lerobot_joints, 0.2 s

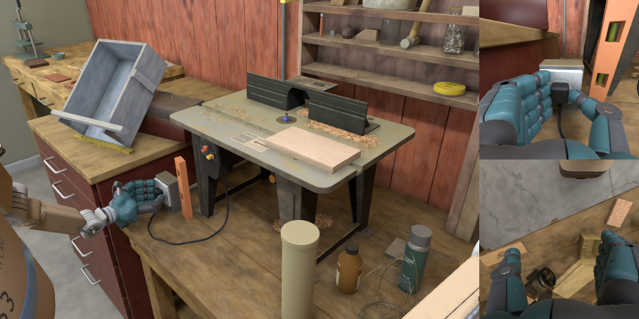R joints 58 16 59 18 -115 -81, 662 -244 309, 0 0 -100, 0 100 0, 156, tips 0 -96 181, 43 93 184, 14 93 184, -14 93 184, -43 93 184. L joints -15 41 44 -141 -39 -72, 323 791 81, 85 51 -12, 51 -86 -1, 32, tips 0 31 179, 43 -27 183, 14 -27 183, -14 -27 183, -43 -27 183. Torso joints 564. Camera 306 -434 869, 25 84 -48, 95 -30 -5
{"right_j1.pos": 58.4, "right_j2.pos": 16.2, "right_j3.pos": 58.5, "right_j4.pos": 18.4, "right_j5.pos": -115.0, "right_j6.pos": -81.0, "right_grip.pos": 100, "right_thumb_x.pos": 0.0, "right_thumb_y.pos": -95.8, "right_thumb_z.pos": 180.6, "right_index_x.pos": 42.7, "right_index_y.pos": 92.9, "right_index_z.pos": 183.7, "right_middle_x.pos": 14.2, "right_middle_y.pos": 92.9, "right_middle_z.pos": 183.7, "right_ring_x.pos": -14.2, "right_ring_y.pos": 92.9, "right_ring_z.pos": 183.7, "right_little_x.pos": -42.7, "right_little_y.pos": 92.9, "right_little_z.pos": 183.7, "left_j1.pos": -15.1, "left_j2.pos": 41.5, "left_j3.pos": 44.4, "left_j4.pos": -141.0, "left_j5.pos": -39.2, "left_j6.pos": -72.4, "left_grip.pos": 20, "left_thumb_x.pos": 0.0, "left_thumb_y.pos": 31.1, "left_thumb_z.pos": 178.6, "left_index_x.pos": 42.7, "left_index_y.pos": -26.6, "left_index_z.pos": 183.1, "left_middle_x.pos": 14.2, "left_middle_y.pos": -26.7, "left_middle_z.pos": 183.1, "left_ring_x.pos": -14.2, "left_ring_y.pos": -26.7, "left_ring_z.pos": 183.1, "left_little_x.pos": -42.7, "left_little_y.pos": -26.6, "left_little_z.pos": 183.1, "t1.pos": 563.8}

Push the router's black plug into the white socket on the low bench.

{"right_j1.pos": 58.4, "right_j2.pos": 16.2, "right_j3.pos": 58.6, "right_j4.pos": 18.3, "right_j5.pos": -115.1, "right_j6.pos": -81.0, "right_grip.pos": 100, "right_thumb_x.pos": 0.0, "right_thumb_y.pos": -95.8, "right_thumb_z.pos": 180.6, "right_index_x.pos": 42.7, "right_index_y.pos": 92.8, "right_index_z.pos": 183.7, "right_middle_x.pos": 14.2, "right_middle_y.pos": 92.8, "right_middle_z.pos": 183.7, "right_ring_x.pos": -14.2, "right_ring_y.pos": 92.8, "right_ring_z.pos": 183.7, "right_little_x.pos": -42.7, "right_little_y.pos": 92.8, "right_little_z.pos": 183.7, "left_j1.pos": -14.7, "left_j2.pos": 41.5, "left_j3.pos": 44.4, "left_j4.pos": -141.0, "left_j5.pos": -39.1, "left_j6.pos": -72.5, "left_grip.pos": 11, "left_thumb_x.pos": 0.0, "left_thumb_y.pos": 11.1, "left_thumb_z.pos": 172.6, "left_index_x.pos": 42.7, "left_index_y.pos": -17.7, "left_index_z.pos": 181.1, "left_middle_x.pos": 14.2, "left_middle_y.pos": -17.7, "left_middle_z.pos": 181.1, "left_ring_x.pos": -14.2, "left_ring_y.pos": -17.7, "left_ring_z.pos": 181.1, "left_little_x.pos": -42.7, "left_little_y.pos": -17.6, "left_little_z.pos": 181.1, "t1.pos": 563.5}
